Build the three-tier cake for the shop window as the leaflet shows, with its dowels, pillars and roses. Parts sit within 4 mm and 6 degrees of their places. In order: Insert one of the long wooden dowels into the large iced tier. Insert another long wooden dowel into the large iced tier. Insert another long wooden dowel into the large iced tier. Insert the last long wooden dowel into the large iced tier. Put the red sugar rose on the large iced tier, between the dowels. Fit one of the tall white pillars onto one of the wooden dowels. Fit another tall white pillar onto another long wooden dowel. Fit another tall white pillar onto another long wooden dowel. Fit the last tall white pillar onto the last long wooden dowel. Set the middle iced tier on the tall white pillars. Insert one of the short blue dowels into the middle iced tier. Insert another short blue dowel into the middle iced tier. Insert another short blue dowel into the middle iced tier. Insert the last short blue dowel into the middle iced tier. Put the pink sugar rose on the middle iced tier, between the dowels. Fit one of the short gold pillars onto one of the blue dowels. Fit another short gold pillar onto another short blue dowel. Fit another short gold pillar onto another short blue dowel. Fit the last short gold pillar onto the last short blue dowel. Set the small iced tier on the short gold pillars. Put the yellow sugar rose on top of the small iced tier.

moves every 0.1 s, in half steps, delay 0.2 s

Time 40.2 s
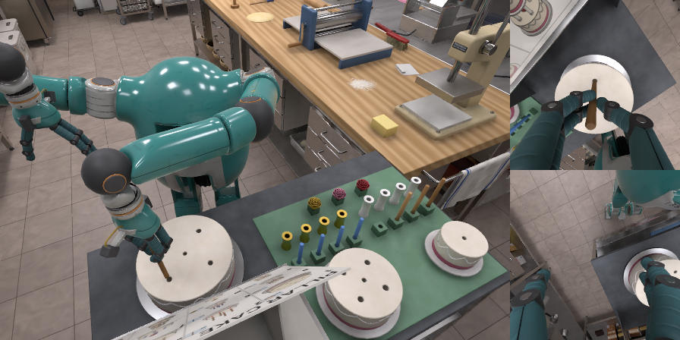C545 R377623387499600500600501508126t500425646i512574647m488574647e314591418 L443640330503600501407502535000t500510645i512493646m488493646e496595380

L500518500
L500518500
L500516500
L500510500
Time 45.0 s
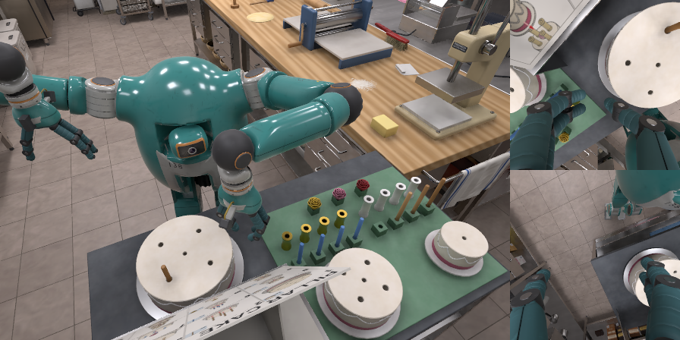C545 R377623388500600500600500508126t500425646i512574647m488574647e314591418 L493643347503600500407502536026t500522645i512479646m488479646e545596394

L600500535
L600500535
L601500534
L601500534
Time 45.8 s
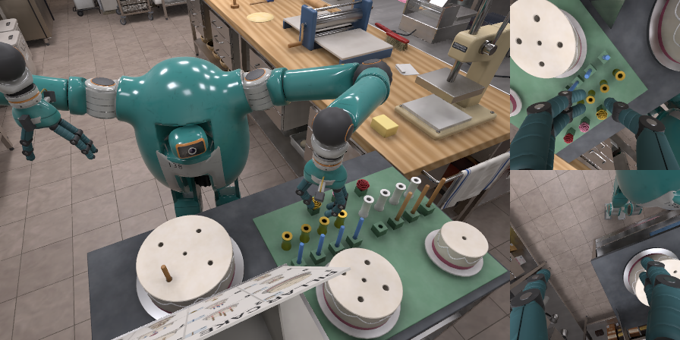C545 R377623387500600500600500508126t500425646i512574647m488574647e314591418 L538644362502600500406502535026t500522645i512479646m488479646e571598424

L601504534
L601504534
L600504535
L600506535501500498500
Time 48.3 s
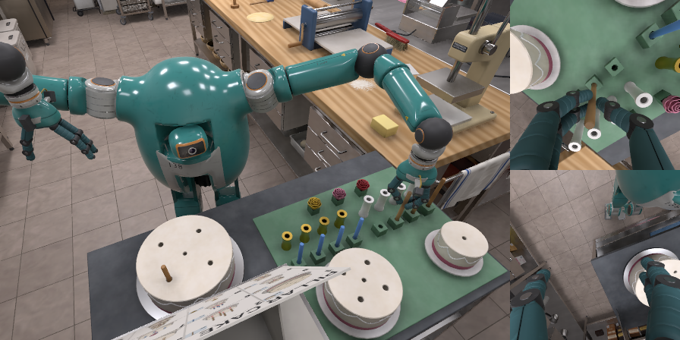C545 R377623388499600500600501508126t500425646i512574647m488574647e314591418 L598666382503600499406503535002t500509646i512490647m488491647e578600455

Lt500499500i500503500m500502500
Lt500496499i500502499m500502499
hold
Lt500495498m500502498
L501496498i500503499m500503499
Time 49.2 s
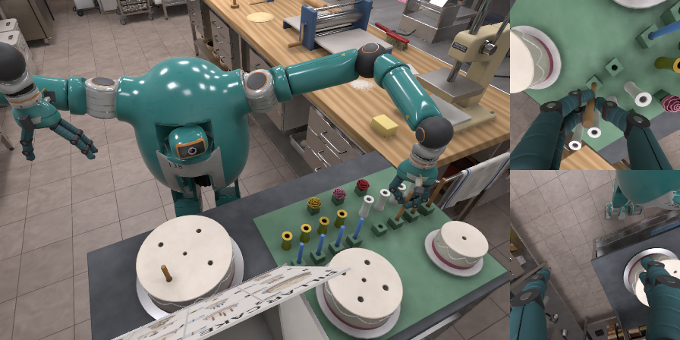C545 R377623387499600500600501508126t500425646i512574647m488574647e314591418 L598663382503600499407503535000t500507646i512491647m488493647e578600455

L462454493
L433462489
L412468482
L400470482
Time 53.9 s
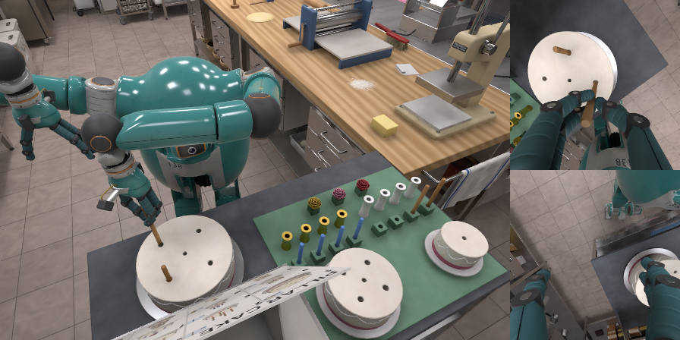C545 R377623388499600500600501508126t500425646i512574647m488574647e314591418 L433642354506600496407507535000t500507646i512491647m488494647e500593380

L500516500
L500510500
L500504500
hold
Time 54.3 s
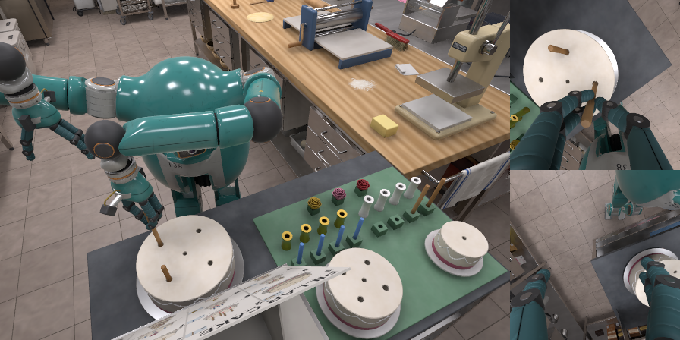C545 R377623388499600500600501508126t500425646i512574647m488574647e314591418 L433646354506600496407507535000t500507646i512491647m488494647e500595380

hold
L500514500
L500528500
L500542500498500499500
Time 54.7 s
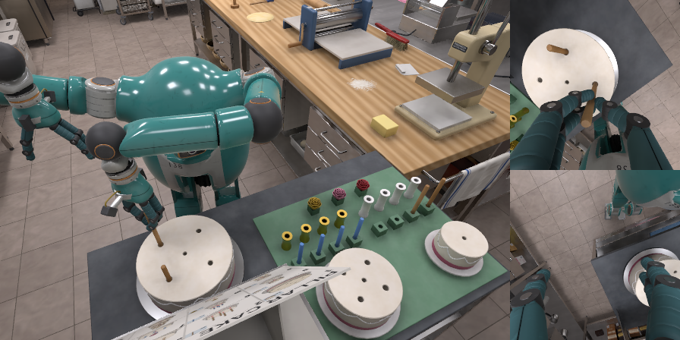C545 R377623388499600500600501508126t500425646i512574647m488574647e314591418 L433647354506600496407507535000t500507646i512491647m488494647e500596379

L501550503
L499554502
L500552500
L500542500
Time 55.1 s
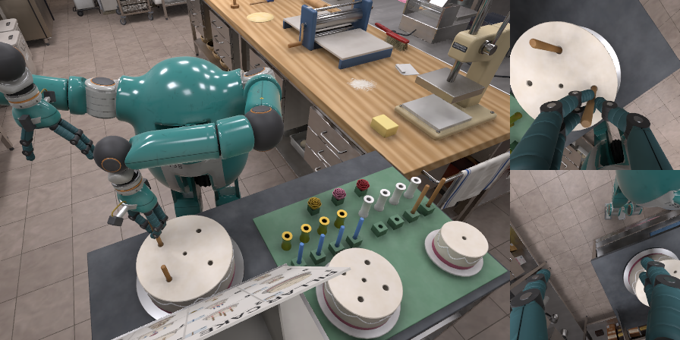C545 R377623388499600500600501508126t500425646i512574647m488574647e314591418 L433656354507600495407508535000t500507646i512491647m488494647e501600378

L500530500
L500516500
L501506503500502500500
hold
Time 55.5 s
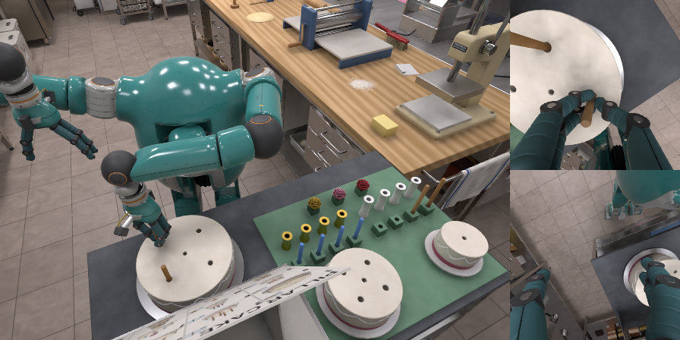C545 R377623387499600500600501508126t500425646i512574647m488574647e314591418 L433665354507600495407508535000t500507645i512491647m488494647e501605377

hold
Lt500498499m500501499
Lt500502500i500499499m500497500
Lt500510500i500493499m500490500
Lt500514500i500489499m500486500
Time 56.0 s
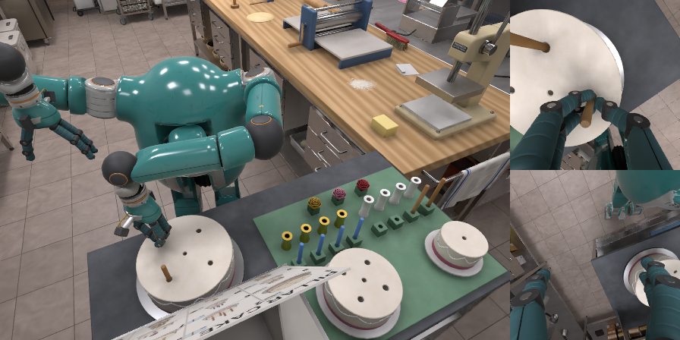C545 R377623387499600500600501508126t500425646i512574647m488574647e314591418 L433665354506600494407508536000t500507645i512491647m488494646e501605377

L500500500t500513500i500489500m500486500
Lt500507500i500491500
Li500497500m500496500
hold
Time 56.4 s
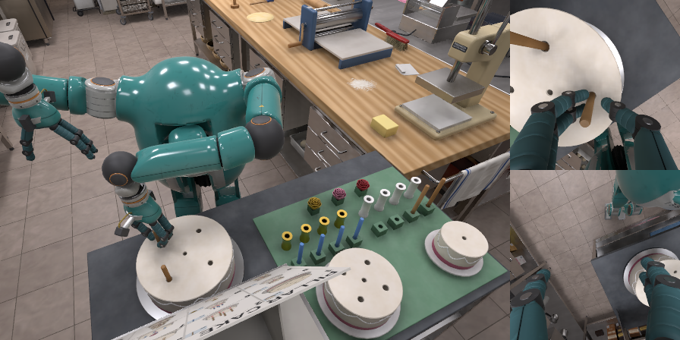C545 R377623388499600500600501508126t500425646i512574647m488574647e314591418 L433665354507600495407508536023t500520645i512480646m488481646e501605377

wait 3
L500498500
L500496500
L500488500
L500478500
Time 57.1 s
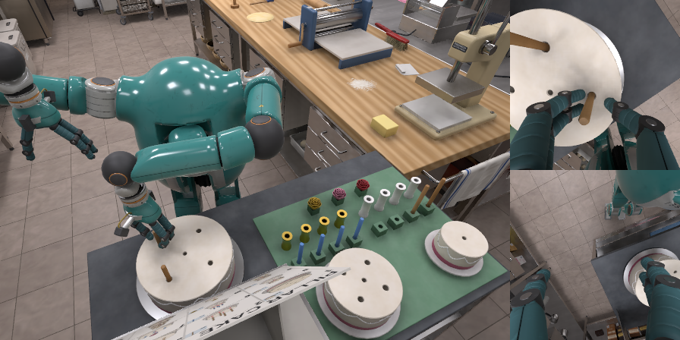C545 R377623388499600500600501508126t500425646i512574647m488574647e314591418 L433665354507600495407508536026t500522645i512478646m488479646e501605377

L501462498
L503446499
L508436501
L518440503
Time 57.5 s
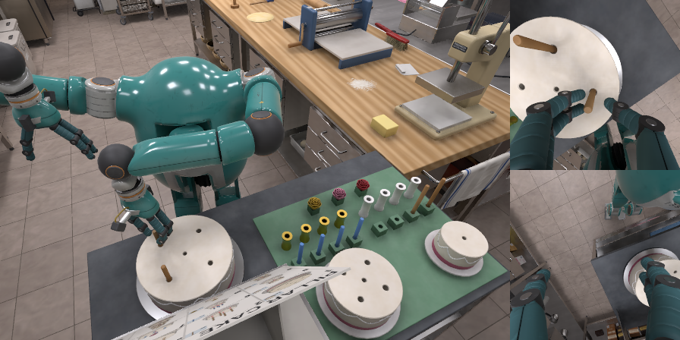C545 R377623387499600500600501508126t500425646i512574647m488574647e314591418 L433656354506600495407508536026t500522645i512478646m488479646e501601378

L546456510
L574474514
L594486518502498501500e592486517
L604490520
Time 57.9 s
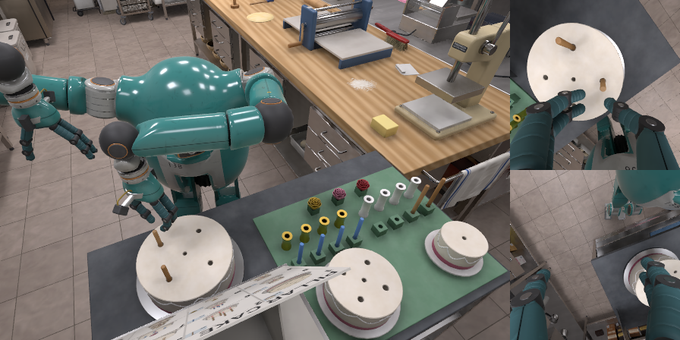C545 R377623388500600500600500508126t500425646i512574647m488574647e314591418 L443646356506600494407508536026t500522645i512478646m488479646e511596380

L606492521
L606492521
L608496521
L608498521502500501500
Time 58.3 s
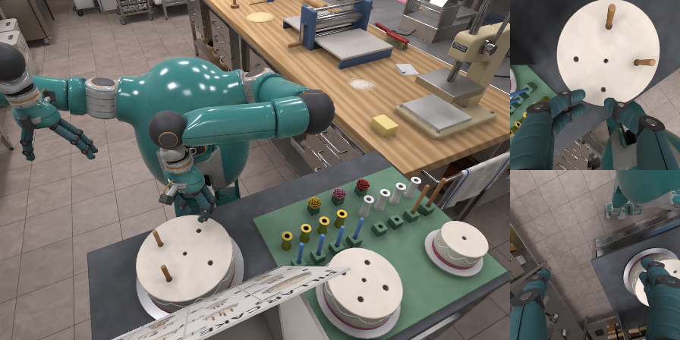C545 R377623388500600500600500508126t500425646i512574647m488574647e314591418 L466644360506600494407507535026t500522645i512478646m488479646e533594387

L608498521
L608498521503500499500
L608496521503500499500e576502573
L608498519e573500583
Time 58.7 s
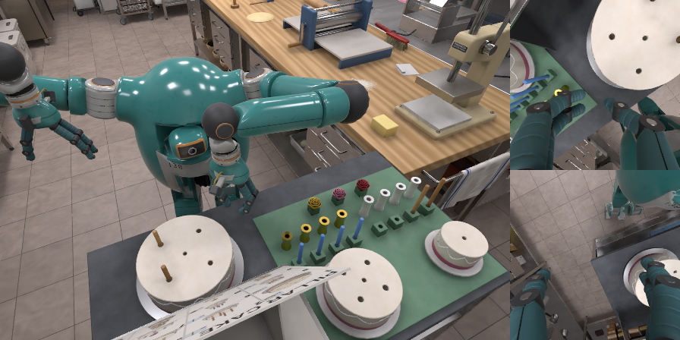C545 R377623388500600500600500508126t500425646i512574647m488574647e314591418 L490644365505600495407506535026t500522645i512478646m488479646e554597400

L608500519
L608500521503500499500
L608500521
L608498519502500501500
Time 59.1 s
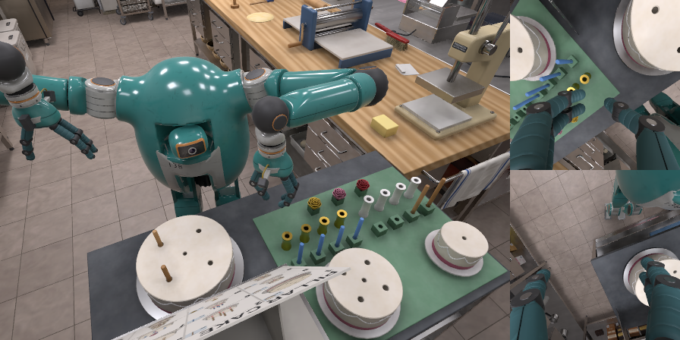C545 R377623388500600500600500508126t500425646i512574647m488574647e314591418 L514644370505600496407506535026t500522645i512478646m488479646e568597419

L607500519
L606502521
L608502521503500499500
L608502521
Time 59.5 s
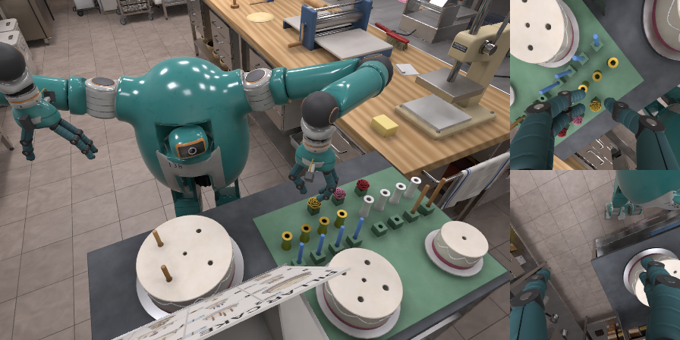C545 R377623388500600500600500508126t500425646i512574647m488574647e314591418 L538644374504600497407505536026t500522645i512478646m488479646e576598438

L606502521
L608502521
L610502520
L608504519502500501500
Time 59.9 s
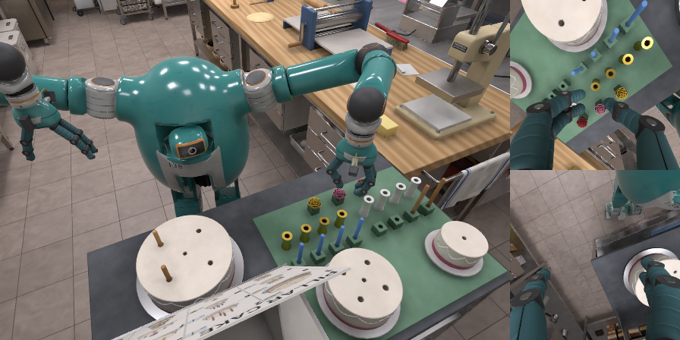C545 R377623388499600500600500508126t500425646i512574647m488574647e314591418 L562644379503600498407504536026t500522645i512478646m488479646e578598452

L608506521
L606506521
L608506521501500498500
L606508521
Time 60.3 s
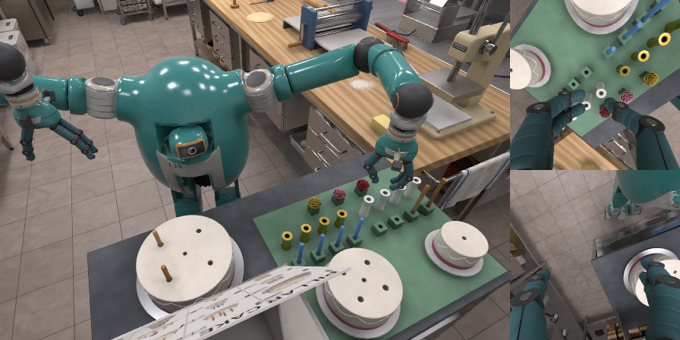C545 R377623387499600500600501508126t500425646i512574647m488574647e314591418 L582645383502600498407503536026t500522645i512478646m488479646e578597457

L602512519
L590516517501500498500
L564522512
L534526507
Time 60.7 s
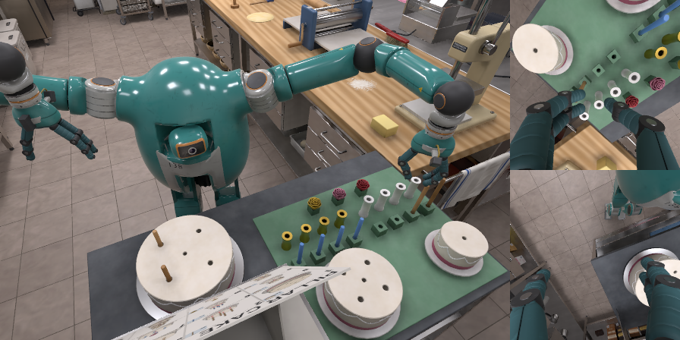C545 R377623388499600500600501508126t500425646i512574647m488574647e314591418 L608648388502600499407502535026t500522645i512478646m488479646e578598457

L514516503
hold
L500500500
hold
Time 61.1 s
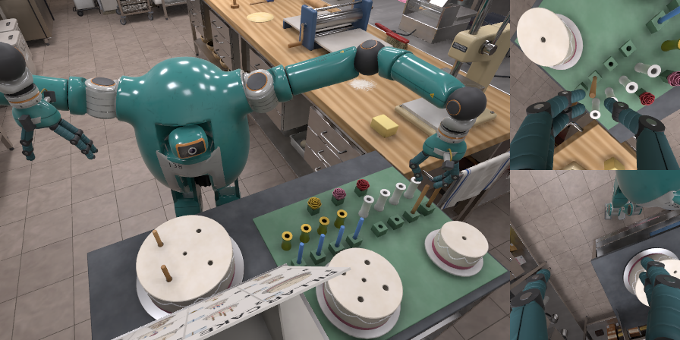C545 R377623388499600500600501508126t500425646i512574647m488574647e314591418 L612651389503600499407503536026t500522645i512478646m488478646e578599456

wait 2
L500516496t500495500i500504500m500504500
L498534493502502501500
L498548495t500495500i500504500
L499554497t500495500i500504500m500504500
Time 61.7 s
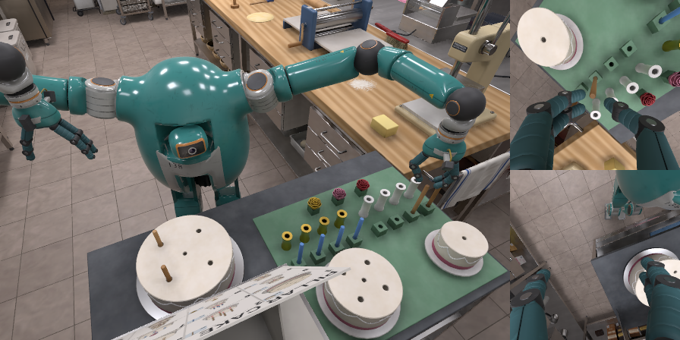C545 R377623388499600500600501508126t500425646i512574647m488574647e314591418 L612653389503600499407503535025t500521645i512479646m488479646e578599456

L500548500t500495500i500504500m500504500
L500538500t500495500i500504500m500504500
L500520500t500495500i500505500m500504500
L500506500t500495500i500505500m500504500
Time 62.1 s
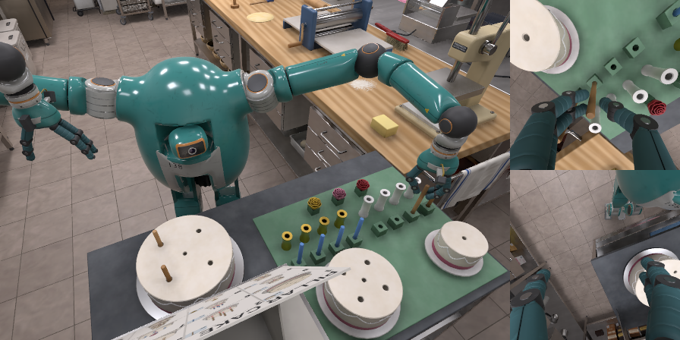C545 R377623388499600500600501508126t500425646i512574647m488574647e314591418 L612664388503600500407503536011t500513645i512485646m488485646e579601455

Lt500495500i500505500m500504500
Lt500496500i500505500m500504500
Lt500501500i500505500m500504500
Lt500501500i500505500m500505500
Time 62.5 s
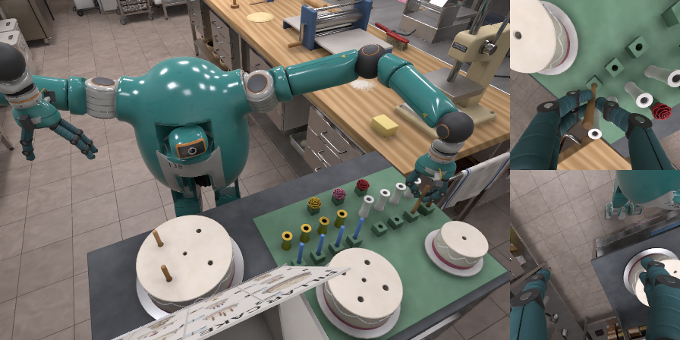C545 R377623388499600500600501508126t500425646i512574647m488574647e314591418 L612666388503600500407503536002t500508646i512489647m488488646e579601455

Li500505500m500505500
Lt500498499i500501499m500503499
L500498500t500496498i500502498m500501499
L500482500
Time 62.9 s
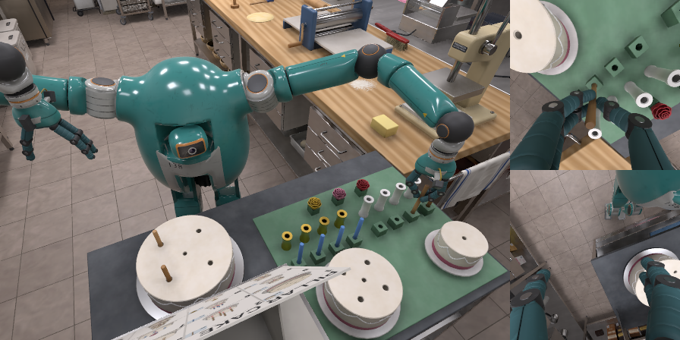C545 R377623388499600500600501508126t500425646i512574647m488574647e314591418 L612666388503600500407503536000t500510646i512494647m488492647e579601455

L498462499
L496448499
L489444496
L464444488
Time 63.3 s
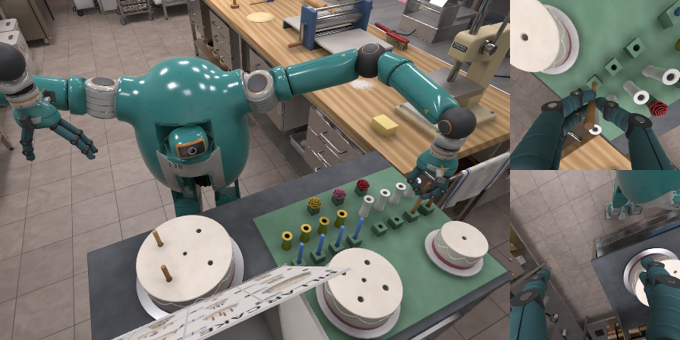C545 R377623388499600500600501508126t500425646i512574647m488574647e314591418 L612660388503600499407503536000t500509645i512494646m488491647e578600456

L437444479500500500500
L420446475
L412446472
L409448470
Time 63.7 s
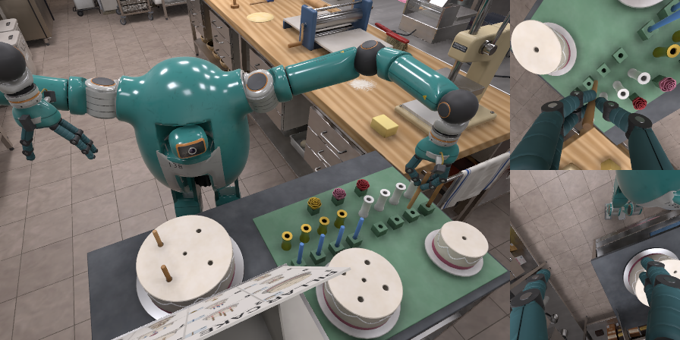C545 R377623388499600500600501508126t500425646i512574647m488574647e314591418 L602648385503600499407503536000t500508645i512494646m488491647e578598456

L407450469499500502500
L405450469
L407452469
L405460469e495496448
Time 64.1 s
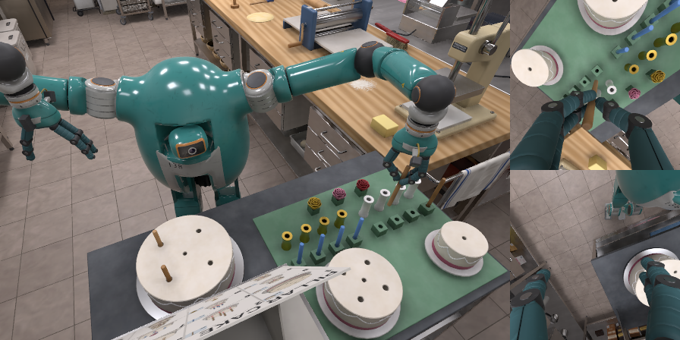C545 R377623388499600500600501508126t500425646i512574647m488574647e314591418 L582636378503600499407503536000t500508645i512494646m488491647e578598449

L403470468e490496444
L401484467e488500444
L397502466e486502443
L395502467497500501500e481500439
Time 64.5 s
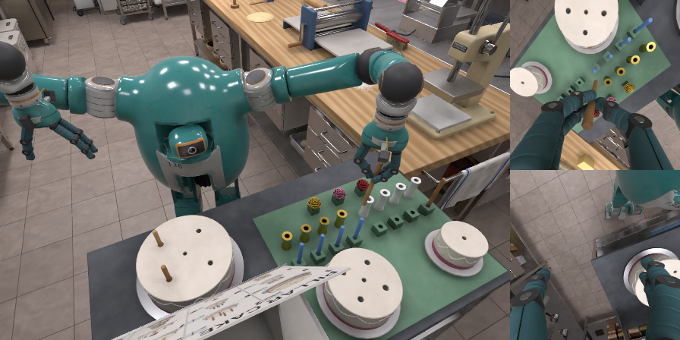C545 R377623388499600500600501508126t500425646i512574647m488574647e314591418 L560628371503600499407503536000t500508645i512494646m488491647e575598437

L394506469e476500435
L395508467e470500430
L395506467e463490431
L395508467e458486434
